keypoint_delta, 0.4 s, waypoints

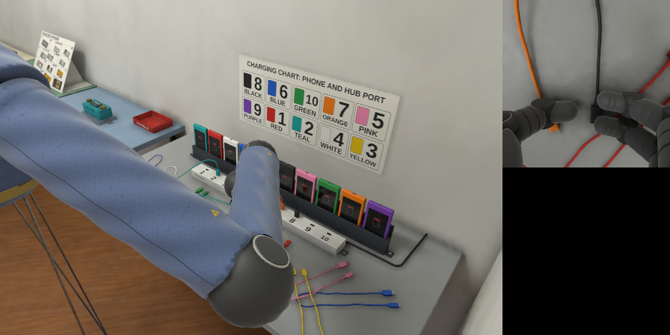R -11 804 762, 6 100 2, 100 -6 7, 19, tips 0 -21 159, 15 21 160, -15 20 159. Base. Camera 1661, 0 54 84, 100 -1 0

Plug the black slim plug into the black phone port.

R520503514502499479479503478t500504500i500492500m500493502 B500500500
